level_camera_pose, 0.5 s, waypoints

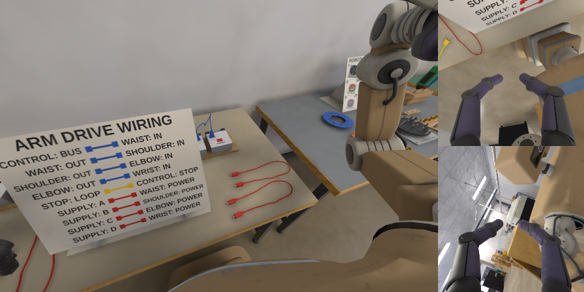R 245 -2 118, -35 -17 -92, -32 95 -5, 26, tips 0 -22 146, 0 21 146. L -308 250 19, 4 98 -22, 100 -4 1, 28, tips 0 23 146, 0 -22 147. Base. Head -18 46. Camera 1334, 0 72 69, 100 0 0
R561499279465483408468595495026t500500500i500500500 L423563255504598478600496501028t500500500i500500500 B500500500 E500500

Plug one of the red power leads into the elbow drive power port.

R526509300430487430508596474026t500501499 L423563255504597478600496501029t500501500
